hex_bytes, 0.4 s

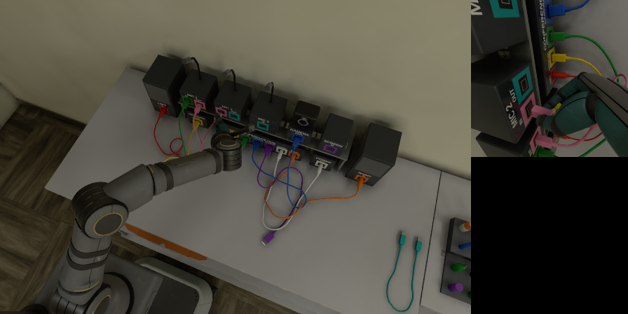R -63 855 527, -29 6 95, 6 100 -4, 0, tips 12 31 104, 13 50 105, 6 38 53. Base. Camera 1000, -1 91 42, 100 1 0

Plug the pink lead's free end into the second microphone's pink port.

800800800800800800F2B7D474183E7DC8DB84A800800800800800800
